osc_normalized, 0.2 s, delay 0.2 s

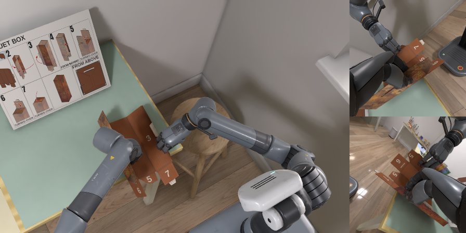R 469 -75 71, 5 14 -99, -1 99 14, 0, tips 18 45 121, 24 57 124, 6 57 124, -13 58 124. L 476 96 112, 1 22 -98, 4 98 22, 0, tips 17 -37 124, 24 -54 125, 6 -54 124, -13 -53 122. Base. Camera 35 371 1482, 33 -33 -88, -50 -85 13

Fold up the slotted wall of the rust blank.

[0.002, 0.000, 0.014, -0.022, 0.001, -0.003, 1.00, -0.013, -0.094, 0.044, 0.006, 0.088, 0.032, 0.000, 0.032, 0.012, -0.001, 0.006, 0.010, 0.005, -0.013, 0.088, -0.172, 0.013, -0.004, 0.49, 0.000, 0.034, 0.000, 0.000, -0.029, 0.000, 0.000, -0.042, -0.001, -0.001, -0.033, -0.007, 0.000, 0.000, 0.000]
